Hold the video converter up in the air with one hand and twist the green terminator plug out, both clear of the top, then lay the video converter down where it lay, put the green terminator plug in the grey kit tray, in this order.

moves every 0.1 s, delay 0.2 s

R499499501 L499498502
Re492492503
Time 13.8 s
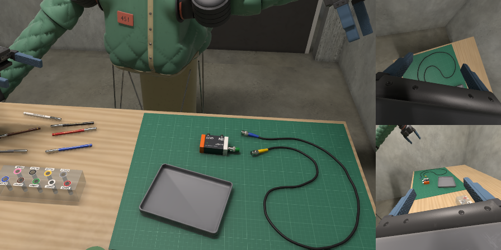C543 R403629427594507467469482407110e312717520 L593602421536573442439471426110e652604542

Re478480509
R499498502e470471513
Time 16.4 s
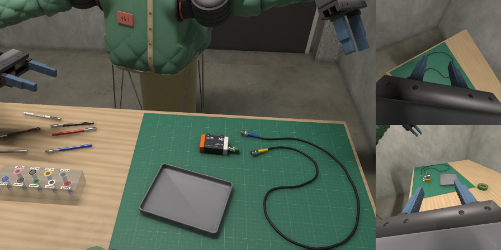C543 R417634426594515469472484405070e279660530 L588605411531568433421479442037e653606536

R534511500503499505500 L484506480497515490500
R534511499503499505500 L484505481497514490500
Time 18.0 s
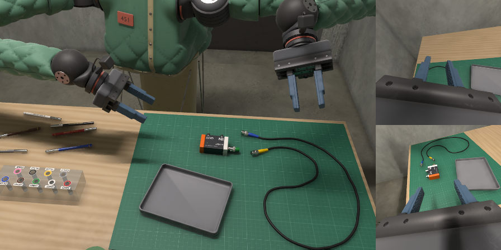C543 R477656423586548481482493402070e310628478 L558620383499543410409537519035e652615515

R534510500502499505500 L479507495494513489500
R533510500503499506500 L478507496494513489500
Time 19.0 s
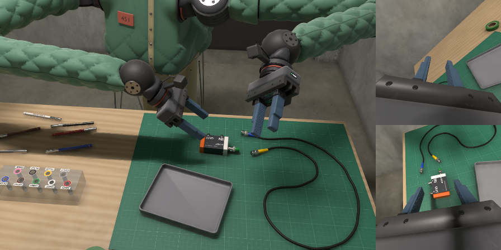C543 R512668421576564489486500401070e346618454 L537630377472530409446574541035e651621505

L499498501
hold
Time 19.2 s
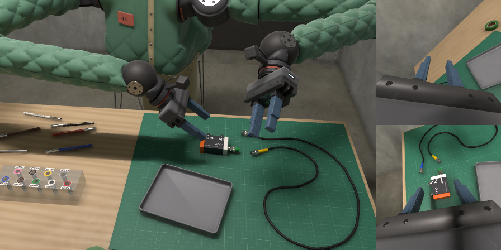C543 R512668421576564489486500401070e348617453 L536630377472530409447574541035e650622505

hold
R499498502 L500497502
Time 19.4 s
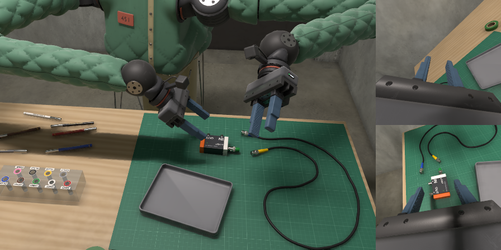C543 R512668421576564489486500401070e348617453 L536630377472530409447574541035e651622505

R499497502
R499497502
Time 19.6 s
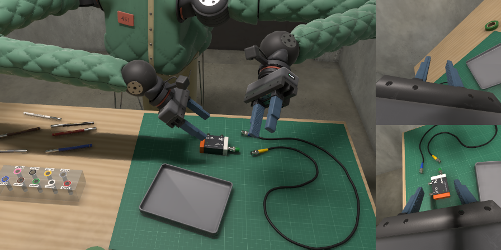C543 R512668421576564489486500401070e348617453 L536630377472530409447574541035e651622505

hold
L499498501
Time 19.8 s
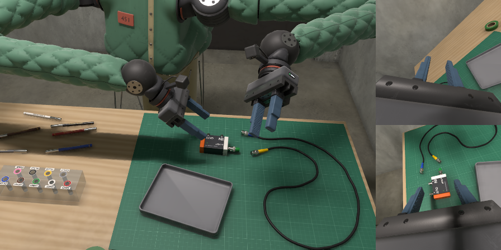C543 R512667421576564489486500401070e348617453 L536630377472530409447574541035e651621505

hold
R502502501
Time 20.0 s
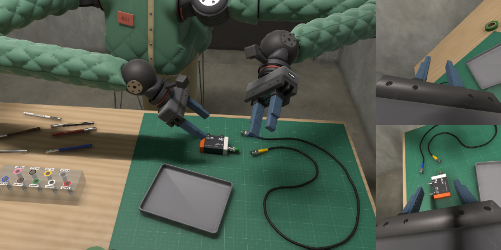C543 R512667421576564489486500401070e347617453 L536630377472530409447574541035e651621505

R505510501
R509517500
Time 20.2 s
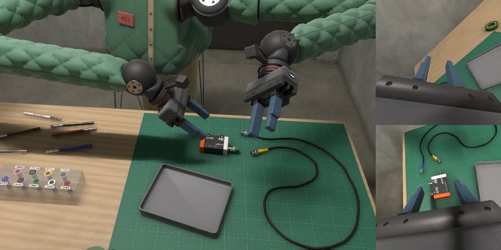C543 R512668421576564489486500401070e348617453 L536630377472530409447574541035e651622505

R512522499500499500500
R512521500
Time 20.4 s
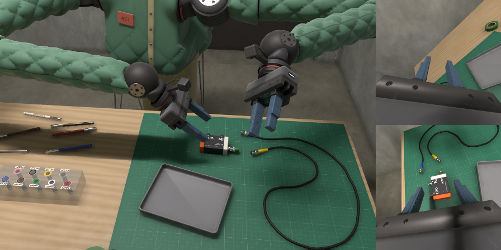C543 R514671421576564489486500401070e349618452 L536630377472530409447574541035e651622505

R509517500500500500500e515512493
R506513500e511508495
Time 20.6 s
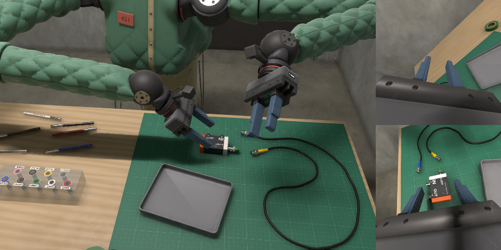C543 R517676420576564490487500401070e351621451 L536630377472530409447574541035e651622505

R506510501
R504508502500500500460
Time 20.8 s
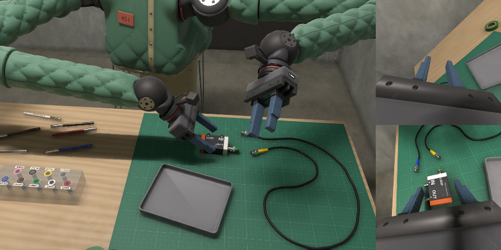C543 R518680420576564490486500401070e354623450 L536630377472530409447574541035e651621505

R502503501500500500460
R500500501500500500460
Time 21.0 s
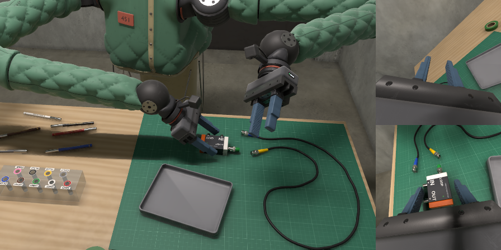C543 R520682420576564490486500401070e355625449 L536630377472530409447574541035e651622505

R500499501500500500460
R499499501500500500460
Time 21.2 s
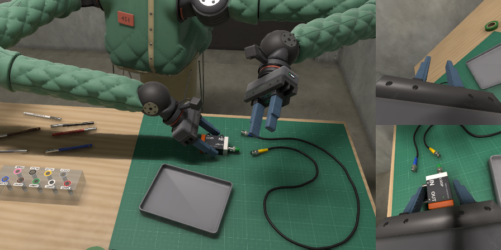C543 R520683420576564490486500401055e356625449 L536630377472530409447574541035e651622505

R499499501500500500490
R499499501500500500490
R499499501500500500490
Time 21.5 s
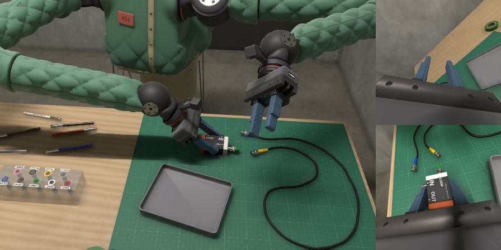C543 R520683420576564490486500401049e356625449 L536630377472530409447574541035e651622505

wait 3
R500488501
R498477500
R490467494499499499500
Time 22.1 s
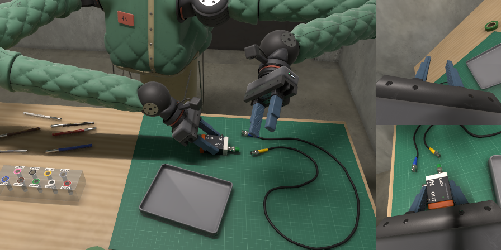C543 R520683420576564490487500401049e356626449 L536630377472530409447574541035e651622505

R481465486499497498500 L498498502499501499500
R470473476500495496500 L491502501497505495500
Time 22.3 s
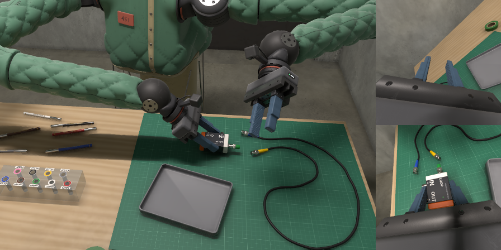C543 R520679420576564490486501401049e356623449 L536630377472530409447574541035e650622505

R462485470500494495500 L484506501495508492500
R459491467500493495500 L480509501494510490500
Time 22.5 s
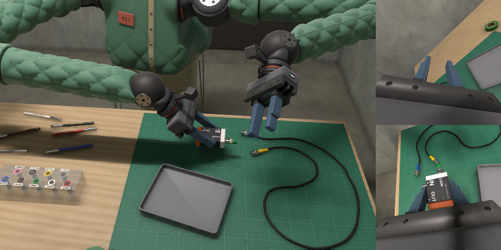C543 R516671417577564491488500401049e351623451 L536630377472530409447575541035e650622505

R460491467500493495500 L479509502493511490500
R460491468500494496500 L479509504492512490500
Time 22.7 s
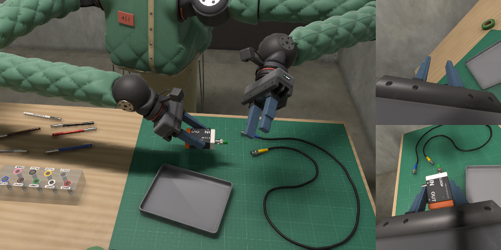C543 R508668410579561495493500400049e344631453 L533631377468528410454579541035e650623503

R461491468500494496500 L479509505491512490500
R459490467500493495500 L478509506491512489500
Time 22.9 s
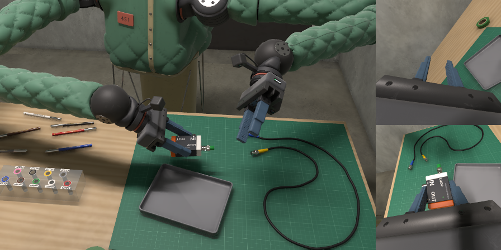C543 R499666402581558499499501400049e340640456 L528634377463526411464584540035e650625501

R460490468500493495500 L478509506491512490500
R465483470500494496500 L477510507491512490500
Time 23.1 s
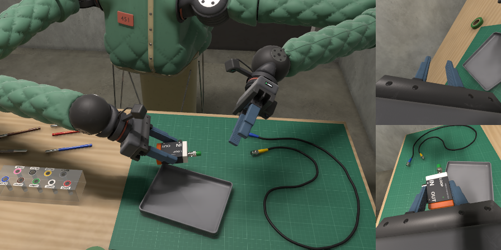C543 R490665395583556503503501400049e337646458 L524636378457523413474589537035e650626500

R475476476500496497500e507502496 L478510509491512490500
R490474488499498498500e508493494 L479509510490511491500
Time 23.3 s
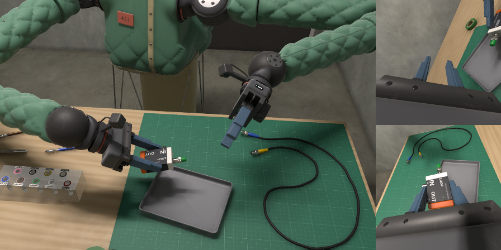C543 R481663388585553508508501400049e335652460 L519638379451522416485593533035e649628498

R501476498e508491494 L479509511490511491500
R504484502e507493495 L478510511490512491500
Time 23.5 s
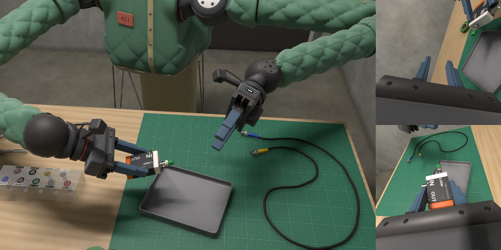C543 R475658382586550511512501401049e335652459 L514641380445520419495596527035e649630496

R501493502500500500500e507501496 L479510511490511492500
R499498501e506504497 L480510512490511492500
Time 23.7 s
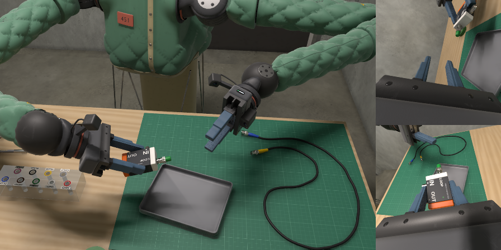C543 R476653381586550511513500401049e336649459 L510643382440518422503598520035e648632495

L482509511491510493500
L489505508494506496500
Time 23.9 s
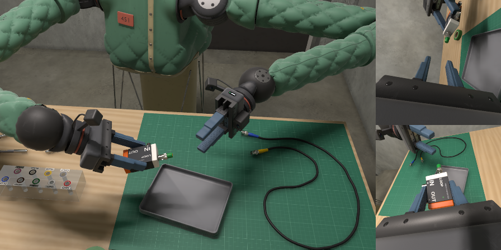C543 R476652381586550511513500401049e336648458 L505646384435516426510599512035e647635493

hold
hold
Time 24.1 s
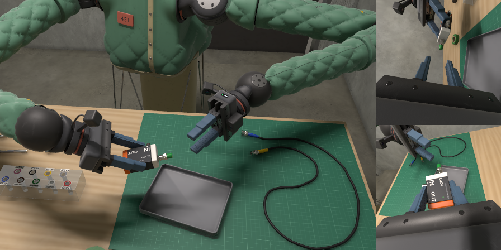C543 R476652381586550511513500401049e336648458 L501648386430515430517599504035e647637491

hold
hold
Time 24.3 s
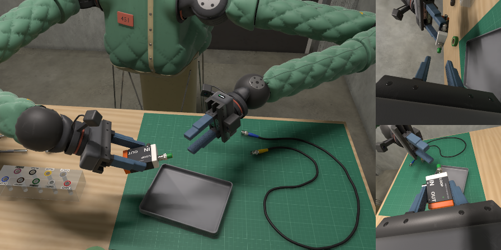C543 R476652381586550511513500401049e336648458 L500649387429514431518598502035e647637491

hold
L494500498
L487501495
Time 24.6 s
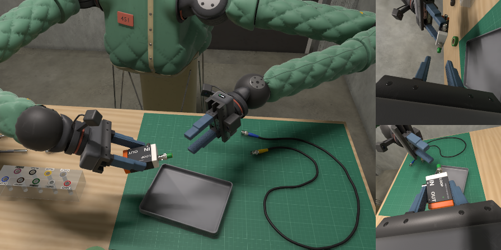C543 R476652381586550511513500401049e336648458 L500649387429514431518598502035e647637491

L480502493
L478502492500499500500
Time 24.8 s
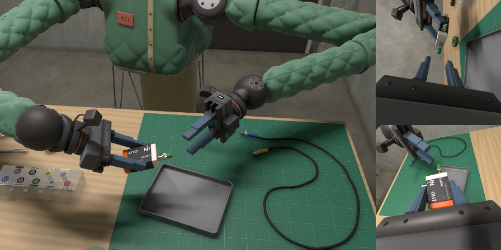C543 R476652381586550511513500401049e336648458 L499649386429514431518598502035e646638490

L481502493
L485500495
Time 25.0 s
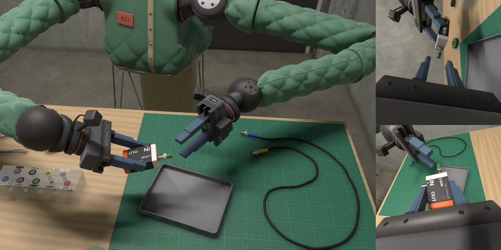C543 R476652381586550511513500401049e336648458 L494650384429514431518598502035e644644485

L489500497
L491500497500500500464
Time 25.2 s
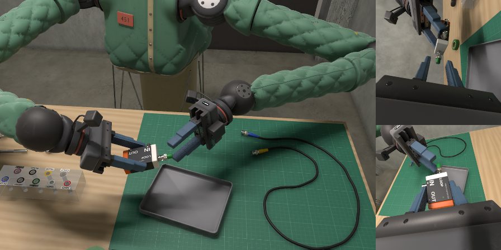C543 R476652381586550511513500401049e337648458 L491651382429514431518598502035e641650480

L494499498
hold
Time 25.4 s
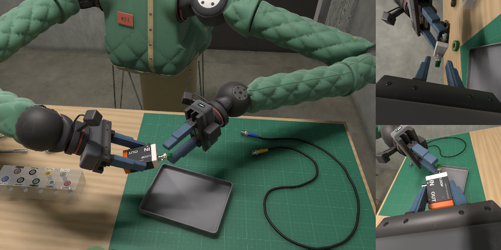C543 R476652381586550511513500401049e336648458 L489651381429514431518598502035e639653478

hold
L499498502
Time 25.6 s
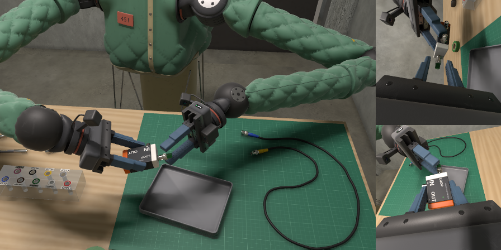C543 R476652381586550511513500401049e336648459 L487651381429514431518598502035e638655476

hold
hold
hold
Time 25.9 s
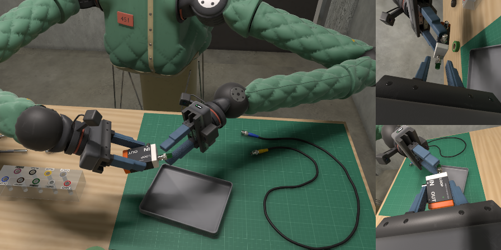C543 R476652381586550511513500401049e336648459 L487651381429514431518598502035e638655476

hold
hold
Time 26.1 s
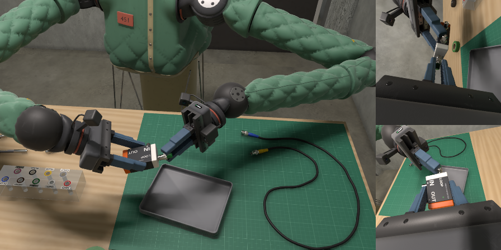C543 R476652381586550511513500401049e336648459 L487651381429514431518598502012e638655476

hold
hold
L500498502
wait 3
L499498502504499501500
L499497502512498502500
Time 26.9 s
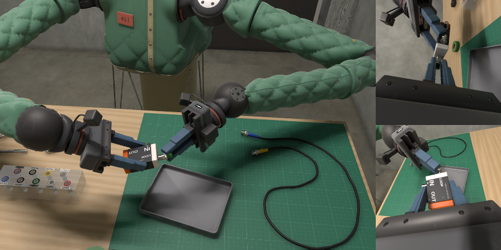C543 R476652381586550511513500401049e336649458 L487651381429514431518598502012e638655476

L499497502517497503500
L499497502519497503500
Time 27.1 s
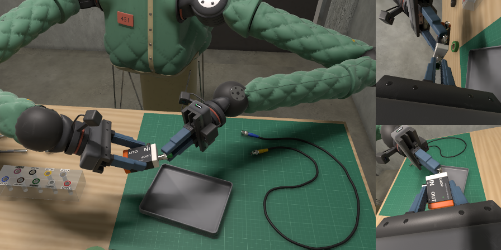C543 R476652381586550511513500401049e336649458 L487651381430517431517598507012e638655476

L500498502519497503500
L500498502519497503500e495497490
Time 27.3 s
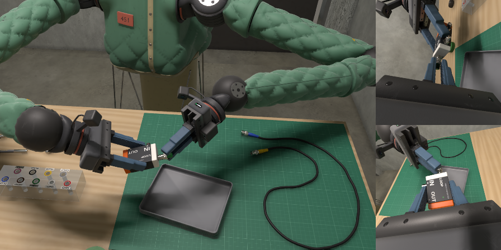C543 R476652381586550511513500401049e336649458 L487651381431526432515597521012e637653474

L499498501519496503500
L499497501519496502500
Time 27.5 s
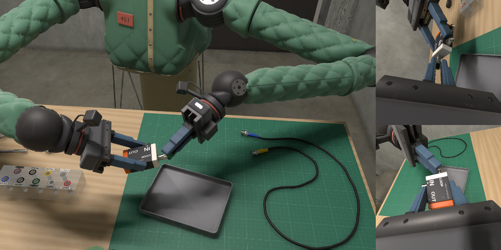C543 R476652381586550511513500401049e336649458 L488651381432534435512593535012e636652472

L499498501519497502500
L500498502519497503500
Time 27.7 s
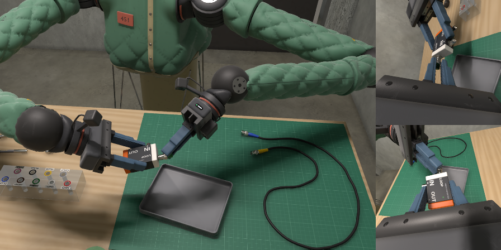C543 R476652381586550511513500401049e336649458 L487651381433542439509586549012e635651470

L500497502519496503500
L500497502518497502500
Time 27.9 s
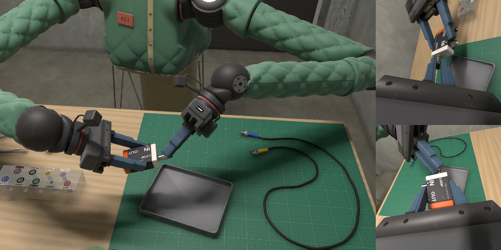C543 R476652381586550511513500401049e336649459 L487651381434550444507579561012e634652468

L499498501519497502500
L499498501519497502500
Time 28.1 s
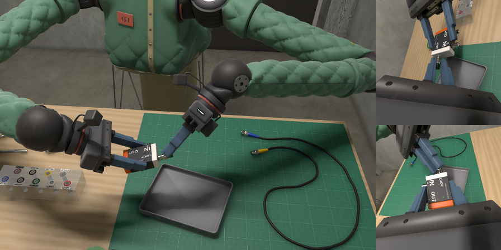C543 R476652381586550511513500401049e336649458 L488651381435556449503569572012e632652465

L500498501519497502500
L500498502519496503500
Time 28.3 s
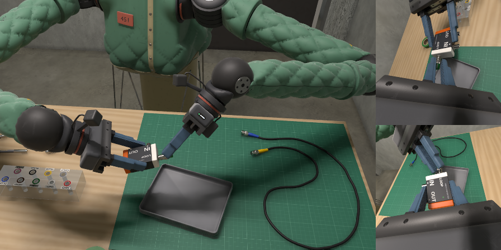C543 R476652381586550511513500401049e336649459 L488651381435562457501558582012e630652462

L500498502519496502500
L500498501519497502500
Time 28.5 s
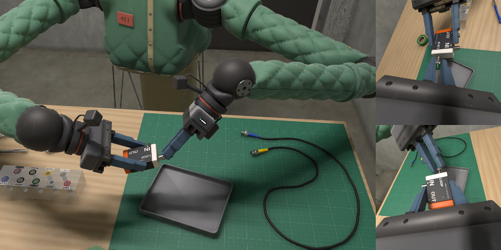C543 R476652381586550511513500401049e336648458 L488650381434567465498545589012e628653460

L499498501519497502500e488503486
L499498501519497502500
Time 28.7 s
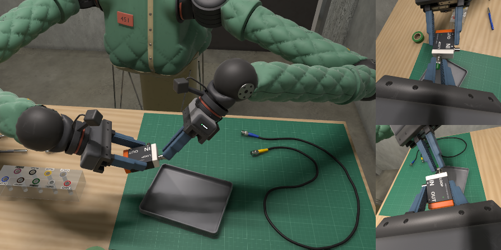C543 R476652381586550511513500401049e337648458 L488650381434570472494532595012e626653458

L500498502519497502500
L500498502519496502500
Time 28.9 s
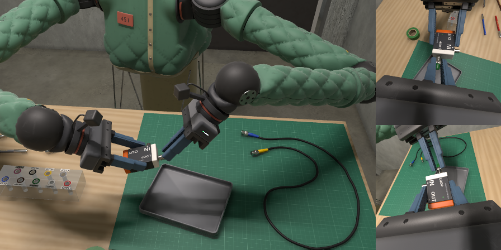C543 R476652381586550511513500401049e336648458 L488650381433572481491518598012e624654455

L501498502517497502500
L502498502513498502500
